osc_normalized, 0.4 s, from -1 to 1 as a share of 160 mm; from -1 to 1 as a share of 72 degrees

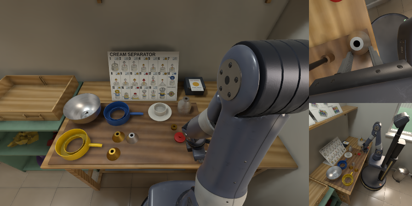R 284 -56 28, -1 -31 -95, -100 2 1, 44. Base. Head 0 48. Camera 19 154 680, 67 0 -74, 0 -100 0

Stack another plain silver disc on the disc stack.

[0.025, -0.196, 0.001, -0.002, -0.006, 0.006, 0.20, 0.000, 0.000, 0.000, 0.000, 0.000]
